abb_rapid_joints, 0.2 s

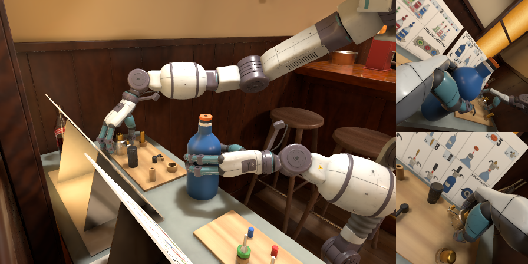R joints 46 42 -17 56 68 -61 -44, 780 -560 41, 0 0 -100, 89 45 0, 68, tips 21 14 153, 30 102 155, 6 102 155. L joints 9 -2 -41 102 -42 -26 123, 572 -254 128, 47 -87 -17, -88 -47 0, 88, tips 22 -6 153, 31 -113 155, 8 -114 154. Torso joints 554. Base. Camera 845 368 498, -35 -85 -40, -93 36 3
T_ROB_R: MoveAbsJ [46.2,41.8,-17.4,55.8,68.3,-61.2,-44.3], vmax, fine, tool0;
T_ROB_R: g_MoveTo 67.8;
T_ROB_R: Set_thumb [21.3,14.0,153.4];
T_ROB_R: Set_index [29.8,102.3,154.8];
T_ROB_R: Set_middle [5.8,102.0,154.6];
T_ROB_L: MoveAbsJ [9.1,-1.7,-41.2,101.9,-41.6,-26.0,123.1], vmax, fine, tool0;
T_ROB_L: g_MoveTo 87.6;
T_ROB_L: Set_thumb [22.4,-5.8,153.1];
T_ROB_L: Set_index [31.2,-113.4,154.9];
T_ROB_L: Set_middle [7.7,-114.3,154.5];
Set_torso [554.1];
Set_base [0.0,0.0,0.0];

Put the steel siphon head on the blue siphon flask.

T_ROB_R: MoveAbsJ [46.4,41.7,-17.4,55.7,68.3,-61.1,-44.3], vmax, fine, tool0;
T_ROB_R: g_MoveTo 68.2;
T_ROB_R: Set_thumb [21.5,13.3,153.5];
T_ROB_R: Set_index [29.8,102.5,154.8];
T_ROB_R: Set_middle [5.8,101.9,154.6];
T_ROB_L: MoveAbsJ [9.0,-1.8,-41.0,101.4,-42.0,-25.6,123.2], vmax, fine, tool0;
T_ROB_L: g_MoveTo 73.0;
T_ROB_L: Set_thumb [20.3,-42.9,149.0];
T_ROB_L: Set_index [28.9,-88.5,154.7];
T_ROB_L: Set_middle [7.7,-100.2,153.5];
